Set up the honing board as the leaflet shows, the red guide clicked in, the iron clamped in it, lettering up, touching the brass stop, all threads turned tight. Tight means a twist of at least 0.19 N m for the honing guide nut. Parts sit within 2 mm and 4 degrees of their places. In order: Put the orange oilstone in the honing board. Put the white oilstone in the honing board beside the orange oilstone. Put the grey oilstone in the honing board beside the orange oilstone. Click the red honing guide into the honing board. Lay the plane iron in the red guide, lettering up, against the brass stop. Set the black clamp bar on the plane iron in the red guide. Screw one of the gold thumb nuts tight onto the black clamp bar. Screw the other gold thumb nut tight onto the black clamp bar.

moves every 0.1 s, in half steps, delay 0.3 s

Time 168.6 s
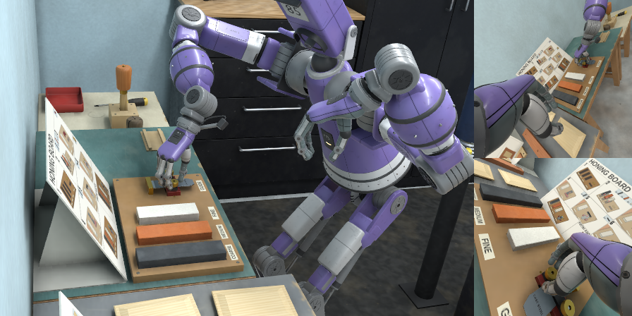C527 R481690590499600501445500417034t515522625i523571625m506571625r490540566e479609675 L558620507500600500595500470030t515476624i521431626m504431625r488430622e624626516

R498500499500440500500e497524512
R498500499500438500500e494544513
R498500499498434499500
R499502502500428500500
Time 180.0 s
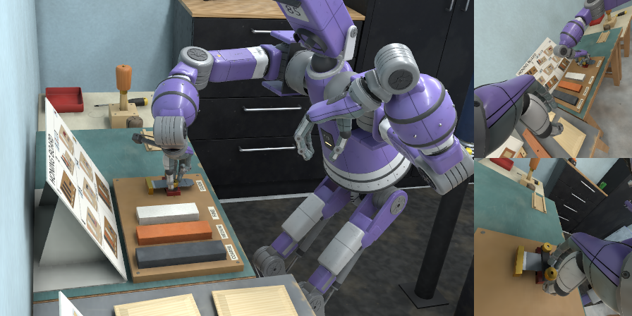C527 R481690590500600500519500598033t515523625i523571625m506571626r490540566e487626634 L558620507500600500595500470030t515476624i521431626m504431625r488430622e624627516

Rt500506500i500490500m500494500
Rt500506500i500494500m500494500
Rt500505500i500496500m500495500
Rt500503499i500498499m500498499r500500499
R500500500500502500500t501506498i499496499m500497498r500500497
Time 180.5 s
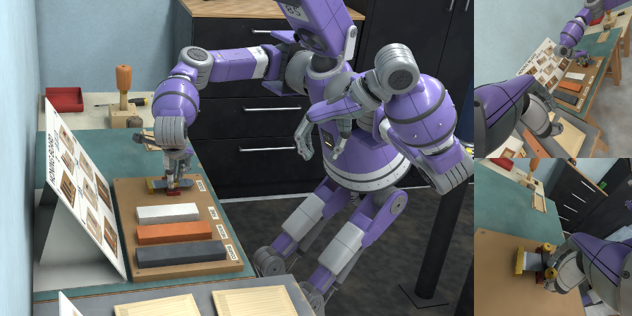C527 R481691590500600500519500598020t515529625i524564626m506565626r490540566e487626634 L558620507500600500595500470030t515476624i521431626m504431625r488430622e624627516

R500502500500512500500t500505498i499497499m500498498
R500504500500530500500r500500497e500506500
R500502500500560500500r500500497
R500502500500590500500t501504499e491514516
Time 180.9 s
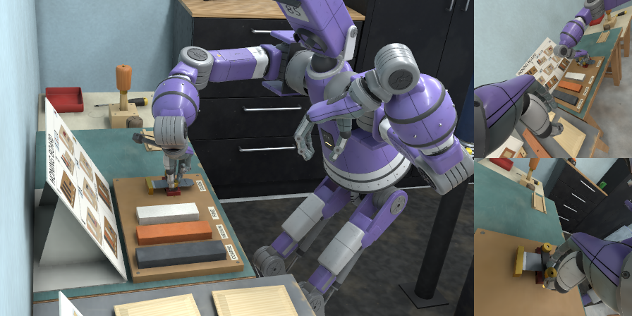C527 R481691590500600500522500597018t515530624i524563626m506564625r490541564e487627634 L558620507500600500595500470030t515476624i521431626m504431625r488430622e624627516

R500502500498608499500
R500502500498612499500t502506499r500501498
R500502500500610500500i500496499e470510569
R500502500500612500500r500501498
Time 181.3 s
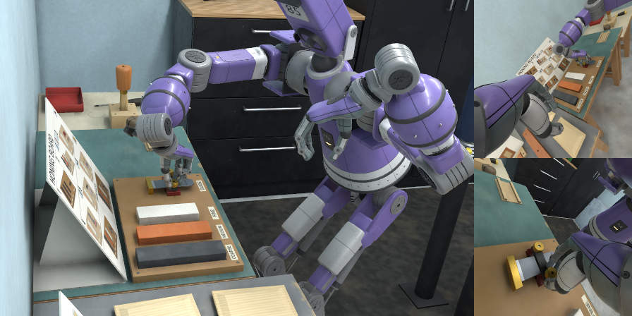C527 R481691590500600500571500571018t514530624i523563626m506564625r490541561e486629637 L558620507500600500595500470030t515476624i521431626m504431625r488430622e624626516

R500500500500610500500m500497499r500501498e469496598
R499500502498612499500t501506498
R500502500498606499500e481490606
R500502500498602499500
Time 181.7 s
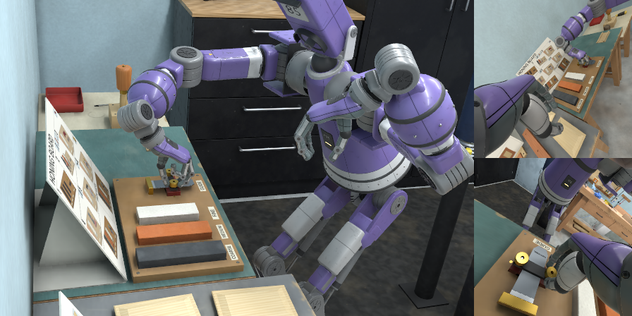C527 R481691590499600501599501510018t515530624i524563626m506564625r490542559e481631648 L558620507500600500595500470030t515476624i521431626m504431625r488430622e624627516

R500500500497594501500e495478589
R500500500497588501500
R500500500498580499500
R498500499498578499500e505458542
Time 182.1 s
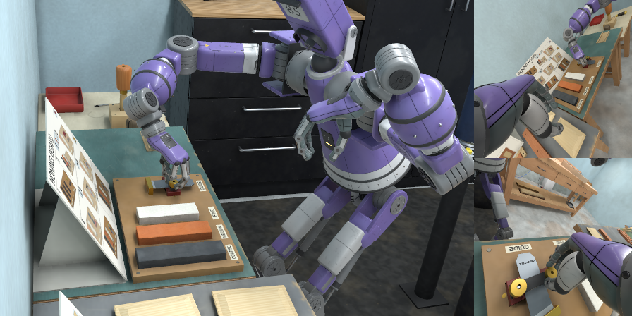C527 R481691590499600501575501434018t515530624i524562625m506563625r490542558e476628673 L558620507500600500595500470030t515476624i521431626m504431625r488430622e624627516

R498500499500574500500
R498500499500570500500
R500500500500566500500e509444497
R500500500500562500500e505472503
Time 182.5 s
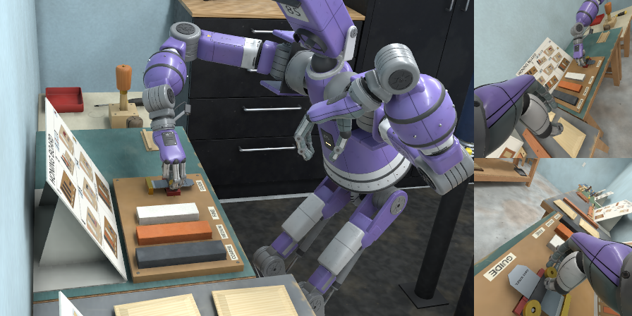C527 R481691590499600500530501404018t515530624i524562625m506563625r490542558e477619682 L558620507500600500595500470030t515476624i521431626m504431625r488430622e624627516

R500502500500560500500e499506509
R500502500498558499500
R498500499500558500500
R498500499500560500500
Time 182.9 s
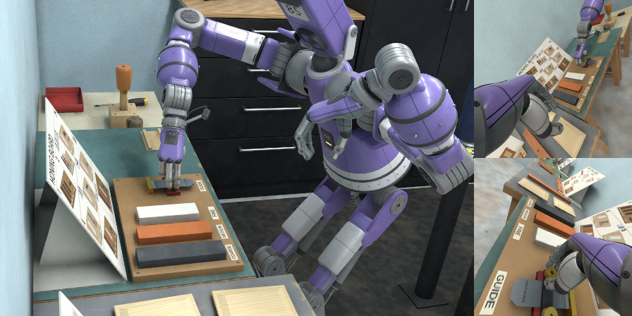C527 R481691590500600501486501401018t515530624i524562625m506563625r490542558e478613682 L558620507500600500595500470030t515476624i521431626m504431625r488430622e624626516

R498500499499564502500
R498500499499570502500e495508465
R498500499500582500500
R498500499500594500500e499502424
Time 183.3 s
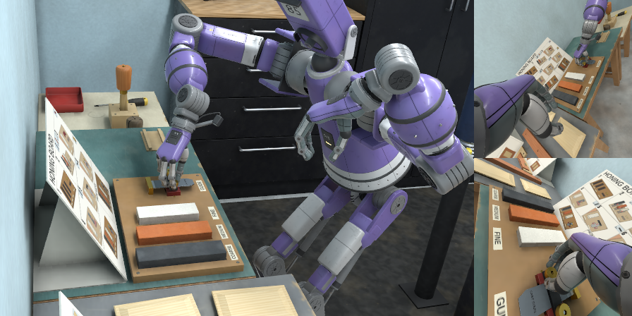C527 R481691590500600500446500416018t515530624i524562625m506563625r490542558e477617681 L558620507500600500595500470030t515476624i521431626m504431625r488430622e624626516

R498500499500604500500
R500500500502610501500e512504394
R500500500502612501500t502507499i499497499m500499500e518504396
R498500499502614501500
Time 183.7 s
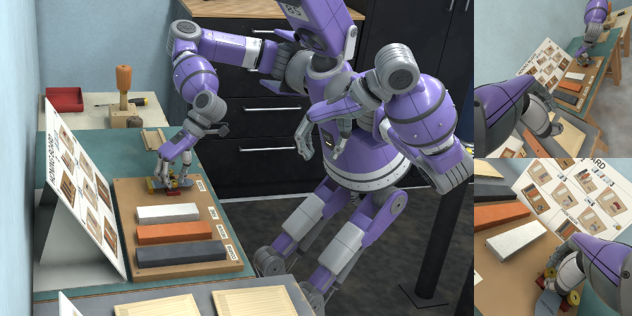C527 R481691590500600499407500464018t515529624i524562625m506563625r490542558e477619666 L558620507500600500595500470030t515476624i521431626m504431625r488430622e624626516

R500502500501612498500e527506412
R500502500501610498500e530494421
R500500500500612500500e530490431
R500500500500610500500e528496442
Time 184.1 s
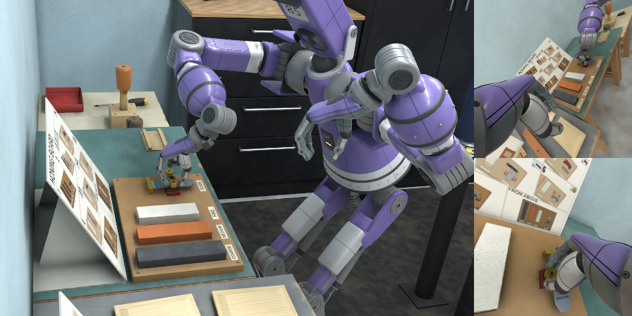C527 R481691590500600499409500540018t515529624i524562625m506563625r490542558e481621648 L558620507500600500595500470030t515476624i521431626m504431625r488430622e624627516

R500500500501578498500e520492463
R500500500501536498500
hold
hold
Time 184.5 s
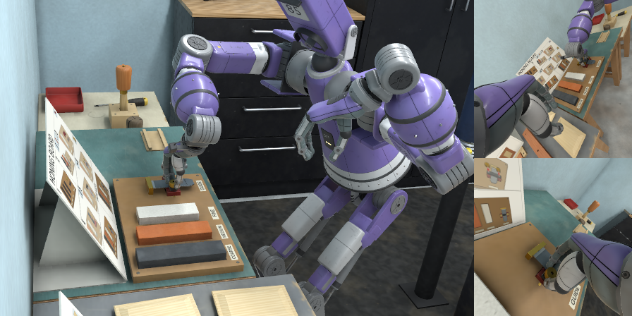C527 R481691590499600500457500590018t515529624i524562625m506563625r490542558e487619636 L558620506500600500595500470030t515476624i521431626m504431625r488430622e624626516

Rt502505499i499498499
R498498499t500501500i500499500m500499500
R498498499500502500500t500499500i500501500m500501500
R500498500500494500500t500498500i500502500m500502500
R500498500500456500500t500498500i500502500m500503500
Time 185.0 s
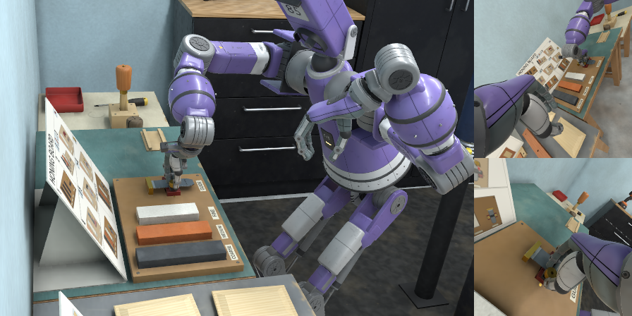C527 R481691590500600500459500591019t515529624i524562625m506563625r490542558e487619636 L558620507500600500595500470030t515476624i521431626m504431625r488430622e624626516

R500500500500414500500t500498500i500503500m500503500
R500500500500390500500t500495500i500507500m500505500r500499503e483462549
R502500501500386500500t501496500i500506500r500499505
R500498500500384500500m500503500r500499505e480462571
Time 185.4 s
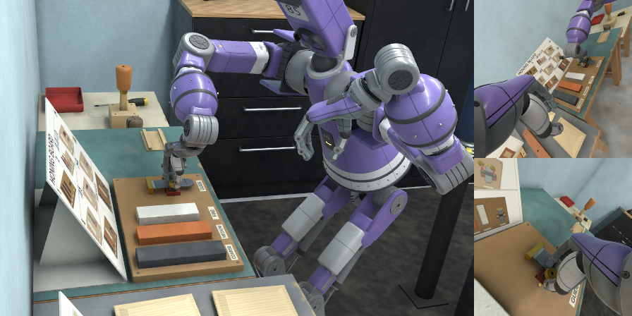C527 R480691590500600500442500582023t514526625i524564625m506566625r490542558e487618637 L558620506500600500595500470030t515476624i521431626m504431625r488430622e624626516

R500500500500386500500r500499505
R500500500500386500500e480476593
R502500501500388500500
R499500502501388498500r500500501e488490599
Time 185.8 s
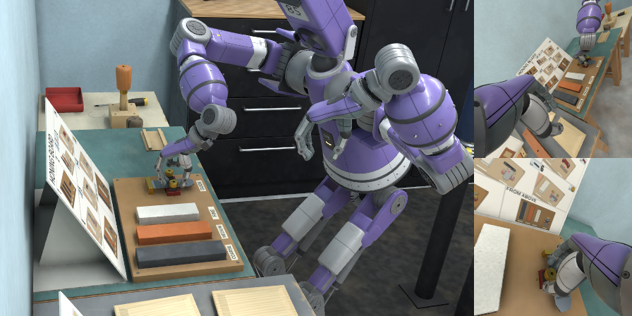C527 R480691590499600500400499504033t515522624i524571625m506570625r490541564e482610652 L558620507500600500595500470030t515476624i521431626m504431625r488430622e624626516

R499500502499390497500e491506598
R500498500498404499500e494514583
R499500502498416499500e496520565
R496500499498428499500e497526551
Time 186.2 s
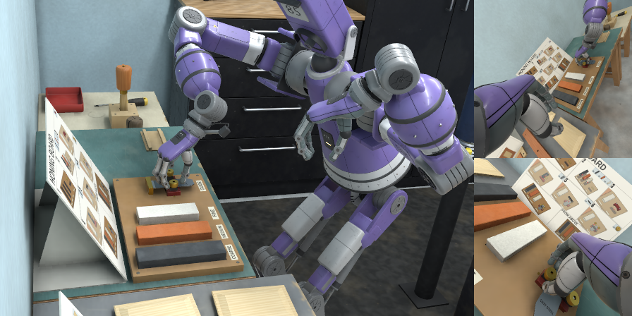C527 R481691590500600501426500432033t515522624i524571625m506571625r490540566e479608671 L558620507500600500595500470030t515476624i521431626m504431625r488430622e624626516

R496502499499436497500e498520535
R497500501499440497500e499516523
R498498499500440500500e498518511
R498500499500440500500
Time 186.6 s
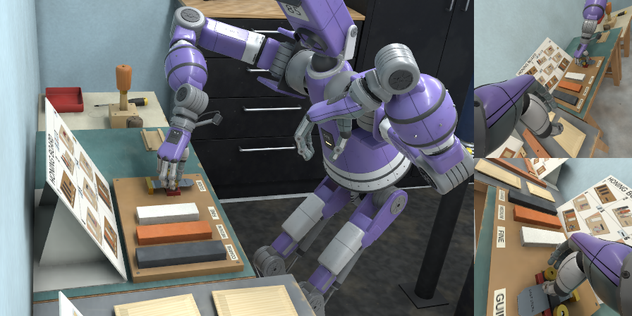C527 R481691590499600500467500406033t515522624i524571625m506571625r490540566e479611680 L558620507500600500595500470030t515476624i521431626m504431625r488430622e624626516

R498502499500436500500
R498500499498426499500
R500500500498418499500
R500500500500404500500t500501500
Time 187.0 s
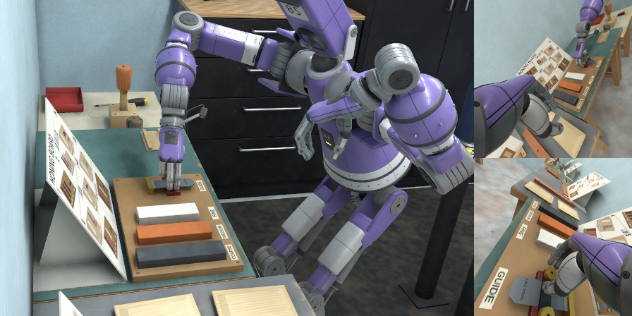C527 R481691590500600501509501400033t515522624i524571625m506571625r490540566e478615683 L558620507500600500595500470030t515476624i521431626m504431625r488430622e624626516

R500500500500392500500e496538425
R501500498500388500500
R501500498500384500500
R501502498502386501500e516512385
